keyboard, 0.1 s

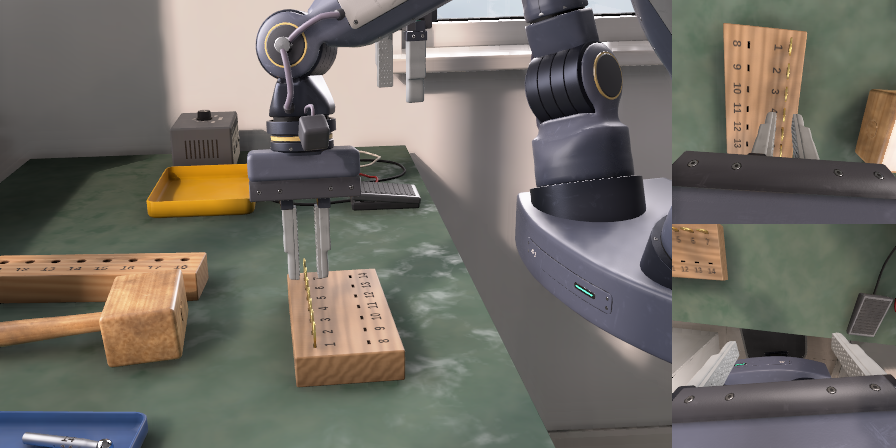R 75 176 1063, 0 100 0, -24 0 97, 110. L -38 319 811, 1 99 -15, -100 0 -9, 18. Camera 1200, -1 32 95, 100 3 0

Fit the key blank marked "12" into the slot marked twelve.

L> f3
